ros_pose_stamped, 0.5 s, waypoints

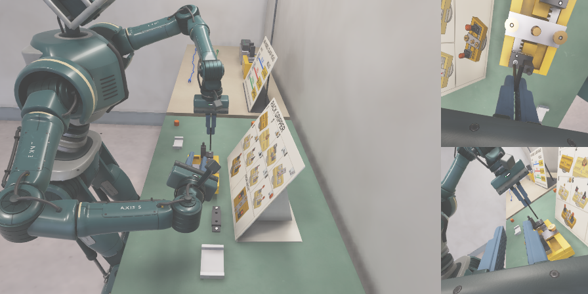R 400 -261 233, 6 100 -3, 93 -6 -37, 24. L 432 -2 180, 1 1 -100, -100 -1 -1, 4. Base. Camera 435 -957 705, 3 85 -53, 100 -1 5
right_pose: {position: {x: 0.4002, y: -0.2606, z: 0.2333}, orientation: {x: -0.605, y: -0.385, z: -0.407, w: 0.565}}
right_gripper: {position: 0.0245}
left_pose: {position: {x: 0.4318, y: -0.0024, z: 0.1797}, orientation: {x: -0.711, y: 0.704, z: 0.000, w: 0.010}}
left_gripper: {position: 0.0043}
base: {forward: 0.0000, left: 0.0000, turn_left: 0.000}

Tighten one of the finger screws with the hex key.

right_pose: {position: {x: 0.4002, y: -0.2605, z: 0.2336}, orientation: {x: -0.608, y: -0.386, z: -0.402, w: 0.565}}
left_pose: {position: {x: 0.4320, y: -0.0024, z: 0.1798}, orientation: {x: -0.971, y: 0.237, z: -0.006, w: 0.009}}
left_gripper: {position: 0.0001}
